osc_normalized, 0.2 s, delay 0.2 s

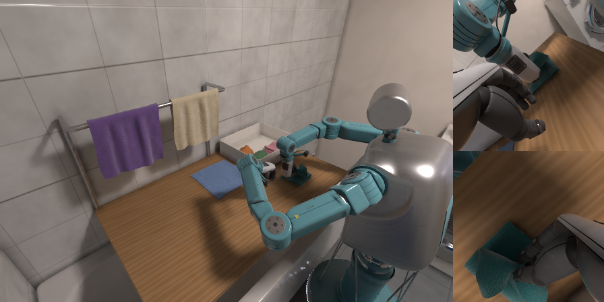R 457 22 55, 5 -82 -57, -3 57 -82, 4, tips 13 30 126, 22 48 125, 4 49 126. L 463 230 103, 2 -24 -97, -7 97 -24, 28, tips 15 -25 124, 21 -68 125, 4 -69 125. Base. Camera -18 922 762, 64 -57 -51, -67 -74 -1

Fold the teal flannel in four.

[-0.002, 0.021, 0.015, 0.070, 0.007, 0.000, 1.00, -0.004, -0.069, 0.019, 0.008, 0.079, 0.022, -0.003, 0.074, 0.010, 0.000, 0.000, 0.000, 0.000, 0.000, 0.000, 0.41, 0.000, 0.000, 0.000, 0.000, 0.000, 0.000, 0.000, 0.000, 0.000, 0.000, 0.000, 0.000]
